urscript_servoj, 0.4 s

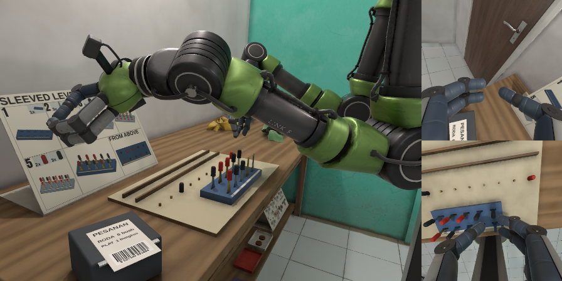R joints -10 1 119 41 -106 119, 440 -87 152, 0 1 -100, -4 -100 -1, 21, tips 0 -20 146, 12 18 146, -12 18 146. L joints 36 -12 128 44 -49 86, 509 475 262, 65 57 -51, 75 -58 32, 20, tips 0 19 130, 12 -18 131, -12 -18 130. Torso joints 647. Base. Camera 109 739 364, 44 -86 -27, -88 -47 4
servoj([-0.1694, 0.0239, 2.0770, 0.7188, -1.8418, 2.0775]) # right
rq_move(212) # right
set_thumb([0.000, -0.020, 0.146]) # right
set_index([0.012, 0.018, 0.146]) # right
set_middle([-0.012, 0.018, 0.146]) # right
servoj([0.6288, -0.2043, 2.2396, 0.7753, -0.8483, 1.4966]) # left
rq_move(216) # left
set_thumb([0.000, 0.019, 0.130]) # left
set_index([0.012, -0.018, 0.131]) # left
set_middle([-0.012, -0.018, 0.130]) # left
set_torso([0.647])
set_base([0.000, 0.000, 0.0000])

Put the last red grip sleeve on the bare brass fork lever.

servoj([0.1003, 0.1295, 1.8288, 0.7339, -1.8506, 1.8433]) # right
rq_move(214) # right
set_thumb([0.000, -0.020, 0.145]) # right
set_middle([-0.012, 0.019, 0.146]) # right
servoj([0.6295, -0.2057, 2.2406, 0.7765, -0.8477, 1.4953]) # left
rq_move(215) # left
set_base([0.000, 0.000, -0.0003])
